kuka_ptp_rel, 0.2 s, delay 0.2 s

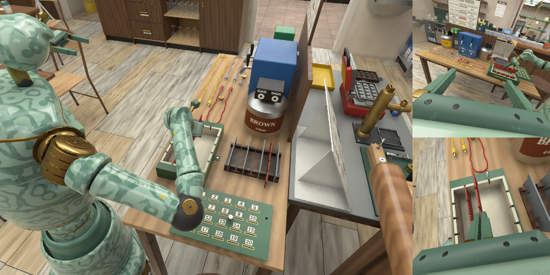R joints 60 57 -47 127 -148 90 3, 516 -206 117, 50 29 -81, 50 -86 0, 3. L joints 12 45 58 129 -98 104 -51, 377 362 331, 66 -72 -21, -74 -67 -1, 110. Torso joints 242. Base. Camera 73 -750 769, 50 52 -69, 73 -69 0

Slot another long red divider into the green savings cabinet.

R: PTP_REL {A1 -1.38, A2 -0.09, A3 -0.44, A4 -0.18, A5 -1.12, A6 -1.34, A7 0.42}
R: GRIP(0.0)
